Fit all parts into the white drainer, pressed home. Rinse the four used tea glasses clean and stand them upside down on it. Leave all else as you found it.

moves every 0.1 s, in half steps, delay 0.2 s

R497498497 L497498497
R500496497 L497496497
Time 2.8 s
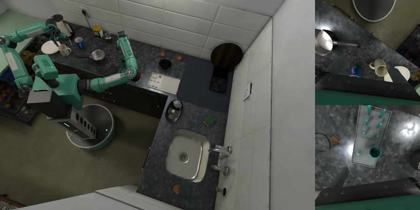C565 R435806527500600499400500490110e463765439 L297788532499600499401499490110e213746495

R500490497e500492503 L498490499e503494503
R498482499e500482503 L500484497e503486503
R497474497e500476503 L498476496e502478501
R498468496e500470503 L497470497e502472501
R498462496e499462502 L497464497e503466503
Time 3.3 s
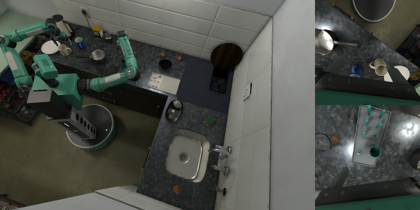C565 R435805527500600499400500490110e463763439 L297787532499600499401499490110e213745495

R498458499e497458503 L498458499e503462503
R498452499e497454503 L498450499e504460501
R498450496e497454503 L497450497e504460501
R498452496e497456503 L498454496e502462501
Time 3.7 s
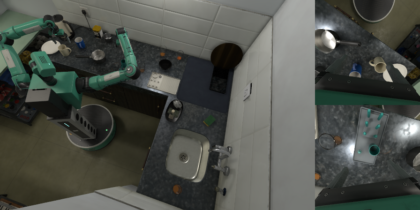C565 R435796527500600499400500490110e462755439 L297779532499600499401499490110e213737495

R497456497e499458504 L498458496e503462503
R498458499e499458504 L498460499e503460503
R498460499e500460503 L498462499e502462501
R497458497e500460503 L498458496e502462501
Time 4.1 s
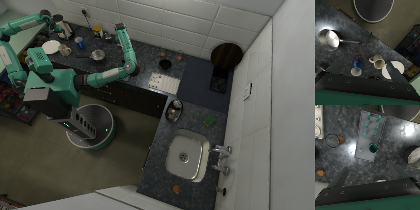C565 R435786527500600499400500490110e462746439 L297768532499600499401499490110e213728495

R498456496e499458502 L498456496e502462501
R498458496e499458502 L497458497e503462503
R497460497e500460503 L497462497e503464503
R497460497e499460504 L497462497e502464504
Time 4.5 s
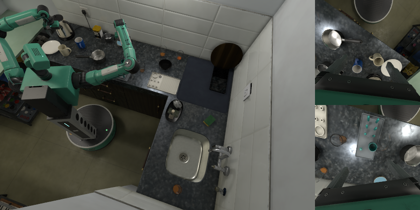C565 R435777527500600499400500490110e462737439 L297759532499600499401499490110e213719495

R498458499e500458503 L498458499e503462503
R500456497e500458503 L498458499e503460503
R498454496e499456502 L498456496e502458501
R498458496e499456502 L498458496e502460501
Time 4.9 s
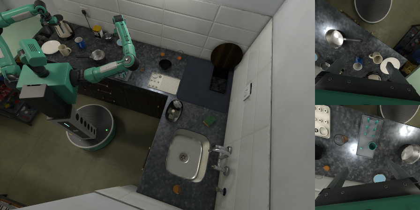C565 R435768527500600499400500490110e462728439 L297751532499600499401499490110e213710495

R497458497e499458504 L497458497e503462503
R497458497e499460504 L497460497e503462503
R497458497e499458504 L497458497e503462503
R498458496e500458503 L498458496e503462503
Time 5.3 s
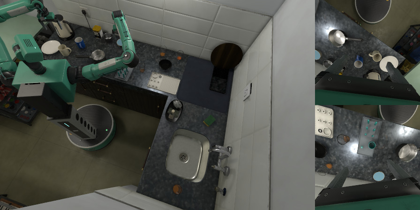C565 R435759527500600499400500490110e462719439 L297742532499600499401499490110e213701495

R498456496e499456502 L498456496e503460503
R498458496e499458504 L497460497e503462503
R498458499e499458504 L497458497e503462503
R498456499e499456504 L497458497e503460503
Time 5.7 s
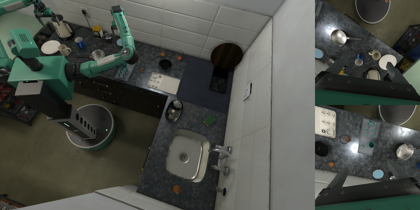C565 R435750527500600499400500490110e462710439 L297733532499600499401499490110e213692495

R497456497e499456504 L498458499e503460503
R498458496e500458503 L498458496e503462503
R498456496e499458502 L498456496e503462503
R498458496e499458504 L497460497e503462503
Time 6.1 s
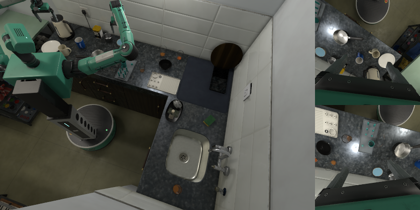C565 R435741527500600499400500490110e462701439 L297724533499600499401499490110e213683495

R497458497e499458504 L497460497e503462503
R497458497e499458504 L497460497e503462503
R498458496e499458504 L498458496e503462503
R498456496e500458503 L498456496e503460503
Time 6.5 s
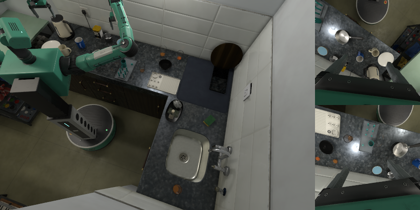C565 R435732527500600499400500490110e462692439 L297715532499600499401499490110e213674495

R498460496e500458503 L498460496e503460503
R497466497e500460503 L497466497e502462504
R497474497e502468504 L497474497e502470504
R497480497e499478504 L497482497e502482504
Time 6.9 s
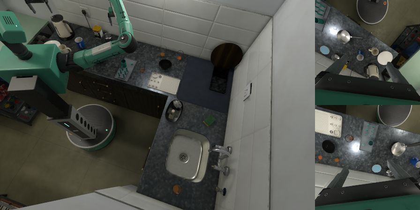C565 R435723527500600499400500490110e462683439 L297706532499600499401499490110e213665495

R498488496 L497488497e503492503
hold
hold
R498496496
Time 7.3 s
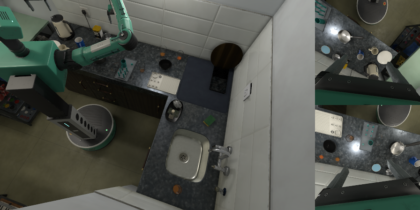C565 R435720527500600499400500490110e463679439 L297702532499600499401499490110e213660495

hold
hold
B500499499
B500494495
B499487488
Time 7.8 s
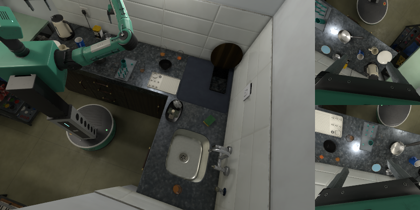C565 R435719527500600499400500490110e463679439 L297702532499600499401499490110e213660495

B498480481
B498473475
B497465469
B496459463
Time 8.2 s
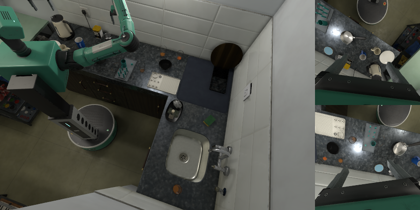C565 R443719523500600499400500494110e469679434 L305702533500600499400500493110e221660499

B496454458
L498498496 B495449452
B494444449
B494442446
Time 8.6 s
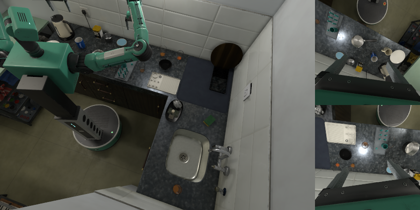C565 R473719507500600499400500505110e488679416 L337702532499600499400499504110e249660508

B493439443
B493436441
B493435441
B493437442
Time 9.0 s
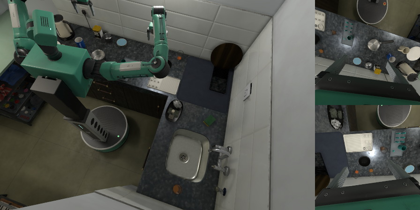C565 R513720478500600499402500521110e513679385 L383702525499600499402499521110e292660515

B493438442
B493439443
B494443447
B494445449
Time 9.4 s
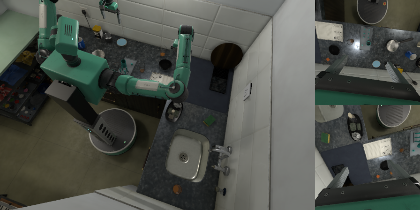C565 R551719438499600499408500538110e534679347 L432702508499600500408499538110e340660515

B495450454
B496455458
B497461464
R493496502 B497467470
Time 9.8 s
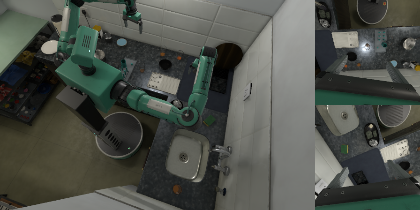C565 R577720399499600499415500552110e546678313 L470702487499600500414499552110e380660508

B498474476
B499481482
B499488489
hold
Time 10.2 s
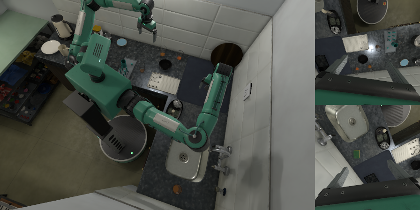C565 R590720374499600500420500560110e551678291 L492702471499600500420499560110e404660501

hold
hold
hold
hold
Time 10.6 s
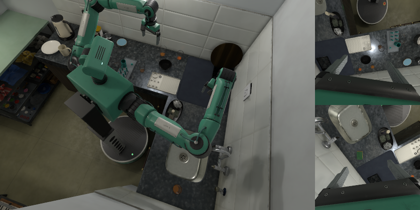C565 R592719369499600499421500562110e552678286 L496702468499600500421499561110e409660499

hold
hold
hold
hold
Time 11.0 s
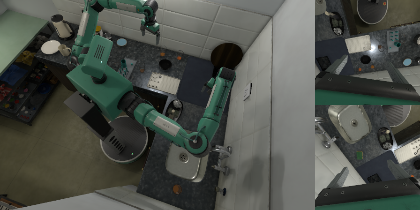C565 R593719369499600499421500562110e552679286 L496702468499600500421499561110e410660499

L494498500
Le517526511
Le526552525
Le530562526
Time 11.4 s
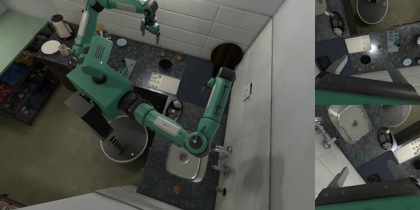C565 R592719369499600499421500562110e552678286 L496702468499600500421499561110e410660499

Le529560522
Le530558518
hold
hold
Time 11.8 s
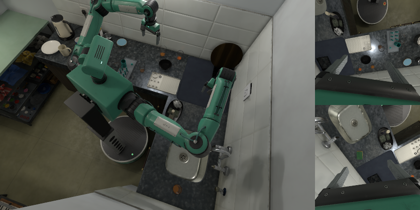C565 R593720369499600499421500562110e552678286 L496702468499600500421499561110e415672504

hold
hold
hold
L488520511500500500460e485498505
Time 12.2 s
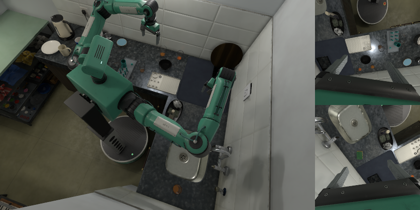C565 R592719369499600499421500562110e552678286 L496702468499600500421499561110e417676505

L478542523500500500460e461488509
L466562534500500500460e448498518
L459578541500500500460e448526530
L458588546498500499464e452548535
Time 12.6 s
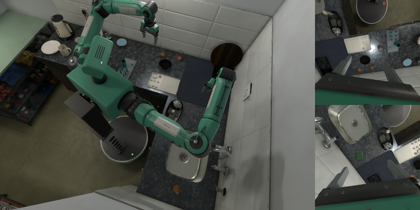C565 R593720369499600499421500562110e552678286 L495707470499600500421499561078e412674507

L458588546
L459586544
L458588546
L458588546
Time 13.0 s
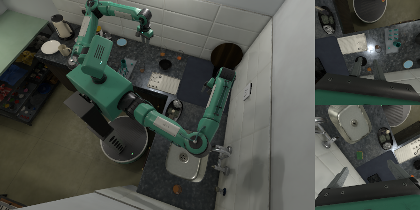C565 R592719369499600499421500562110e552678286 L486725480499600499421500561030e401683514

L458588546501502498500e452546517
L458590546
L458588546e454560514
L458588546e454562511
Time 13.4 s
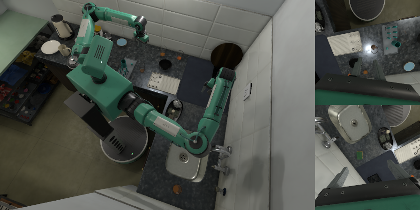C565 R592719369499600499421500562110e552679286 L479743488499600499421500561030e389694518

L458588546
L459588544
L459586544
L458586546
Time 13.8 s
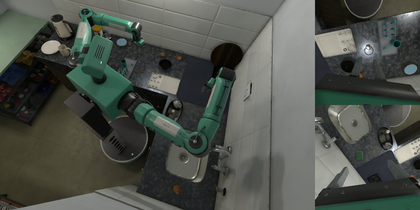C565 R592719369499600499421500562110e552679286 L469766500499600500422500562030e378707521

L458588546
L458590546
L461586546501500498500e470530495
L459586544
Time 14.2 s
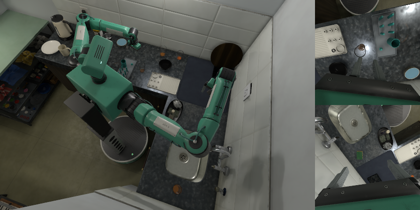C565 R592719369499600499421500562110e552679286 L461783509499600500422500562030e369716520

L461586546
L458588546
L459590544
L467592535
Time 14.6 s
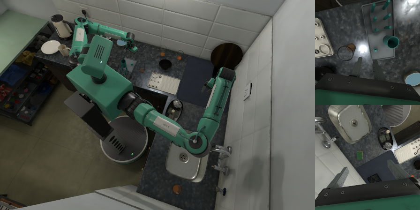C565 R592719369499600499421500562110e552679286 L452805520500600500422500562030e363724519

L477594527
L488580514501502498500e515532497
L493564505e517524499
L498534499
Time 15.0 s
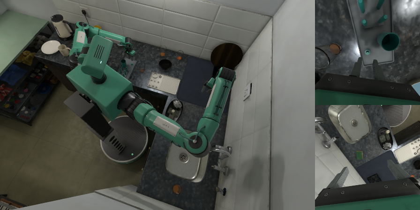C565 R592719369499600499421500562110e552679286 L445826528500600499422500562030e361732518

hold
hold
hold
hold
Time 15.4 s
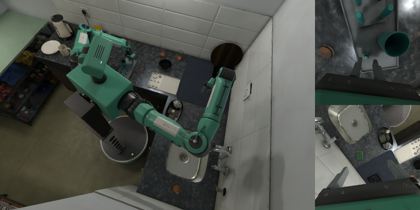C565 R592719369499600499421500562110e552679286 L444835529500600500422500563030e363736518

hold
L497498500
hold
R497498497
L497498497
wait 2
L503514497
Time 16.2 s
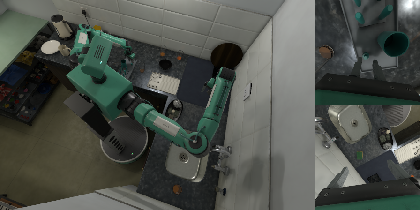C565 R592719369499600499421500562110e552679286 L444835529500600500422500563030e363735518

L506530492
L504534493
L500526497
L498516499
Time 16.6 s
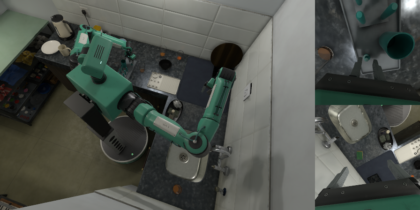C565 R592719369499600499421500562110e552679286 L445838528500600500422500563030e365737517

hold
hold
L498498499500500500470
hold
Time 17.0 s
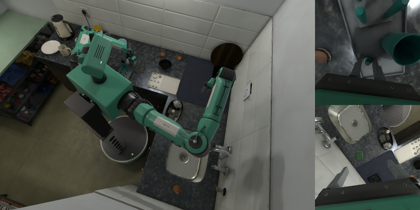C565 R592719369499600499421500562110e552679286 L445842528500600500422500563030e366739517

L497498500
hold
hold
hold
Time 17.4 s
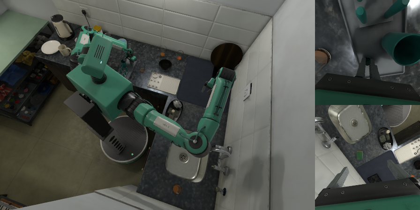C565 R592719369499600499421500562110e552679286 L445842528500600500422500563011e366739517

L498494499
L498474499
L498448499
L496420499
L500400497
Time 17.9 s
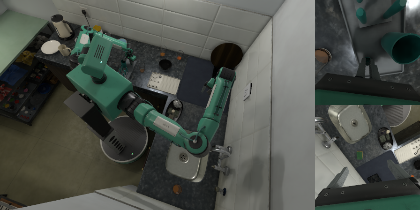C565 R592719369499600499421500562110e552679286 L445840528500600500422500563011e365738517

L512398492
L528414482e512464508
L559448468e551478512
L585484457
